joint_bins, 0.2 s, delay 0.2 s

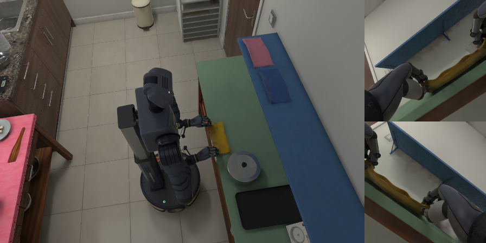R joints 5 27 -84 87 -97 -81 120, 363 -62 812, 88 8 -47, 46 8 88, 1, tips 15 41 122, 20 56 124, 4 59 125, -12 54 122, -28 56 109. L joints 9 40 -87 90 -98 -79 131, 371 140 812, 87 -16 -47, -45 12 -88, 0, tips 17 -44 122, 21 -58 125, 4 -55 124, -12 -52 122, -28 -54 109. Torso joints 783. Base. Camera 100 -701 2378, 5 50 -86, 98 -19 -6

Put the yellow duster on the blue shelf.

128 131 129 136 130 130 124 1 128 128 128 128 128 128 128 128 128 128 128 128 128 128 128 129 131 129 136 130 130 123 0 128 128 128 128 128 128 128 128 128 128 128 128 128 128 128 128 128 128 128
